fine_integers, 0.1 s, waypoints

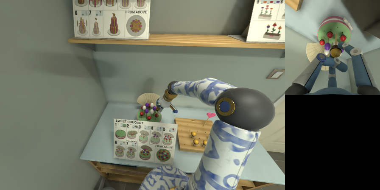R 553 97 1069, 26 20 -94, -27 95 13, 36, tips 0 28 103, 23 12 151, -21 11 151. Base. Camera 24 162 1628, 76 10 -64, 12 -99 0
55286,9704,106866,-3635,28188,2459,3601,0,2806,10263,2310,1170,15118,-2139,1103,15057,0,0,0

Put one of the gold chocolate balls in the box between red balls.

56092,15634,108089,-3315,28177,2536,2129,0,2862,10287,1709,1045,14979,-1518,993,14890,3,30,0
